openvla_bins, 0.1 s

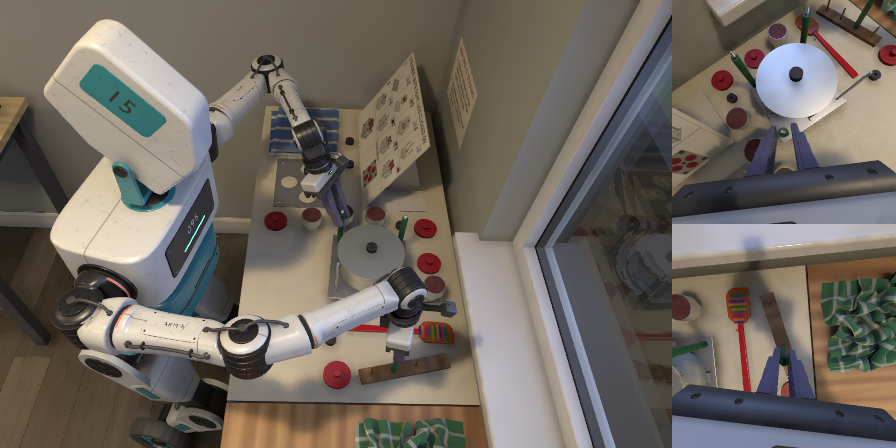R 141 283 1144, 5 64 76, -25 75 -61, 14. L 14 -17 1363, 31 73 60, -49 67 -56, 26. Base. Camera 1172, 5 -62 -78

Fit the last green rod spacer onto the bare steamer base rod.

128 120 118 128 128 128 0 128 120 120 129 128 129 52 128 128 128
